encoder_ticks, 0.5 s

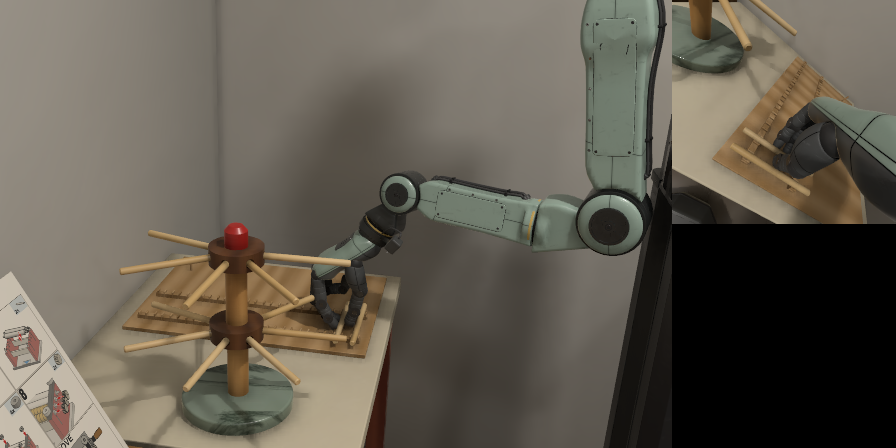R joints 17 -15 107 10 -63 -19, 437 -60 29, -11 0 -99, 99 0 -11, 8, tips 20 42 149, 31 68 151, 8 69 150, -14 48 80. Torso joints 783. Camera 246 1213 712, 15 -92 -36, -98 -17 3
2242,1876,3270,2159,1332,1826,8,20,42,149,31,68,151,8,69,150,-14,48,80,783

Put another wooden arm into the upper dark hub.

2241,1876,3270,2159,1332,1826,0,22,63,142,29,57,147,7,60,146,-14,48,76,783
